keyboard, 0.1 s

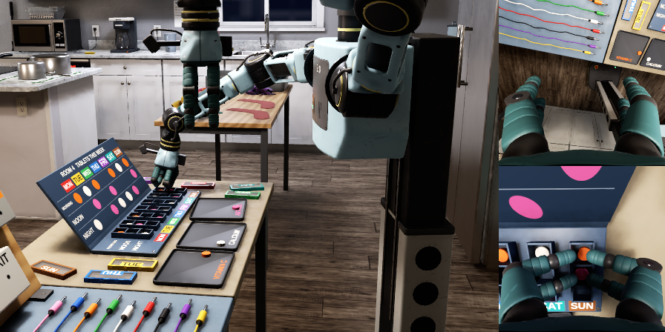R -268 548 1737, -20 98 3, 14 0 99, 11, tips 19 -14 109, 19 13 108, -19 14 109, -19 -14 109. L -77 172 963, 0 100 0, -4 0 100, 112, tips 19 66 131, 19 -66 131, -19 -66 131, -19 66 131. Base. Camera 572, 0 26 96, 100 1 0

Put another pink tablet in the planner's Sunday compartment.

R> d1 r7 z6 thumb 0 -2 0 index 0 2 0 middle 0 1 0 ring 0 -2 0
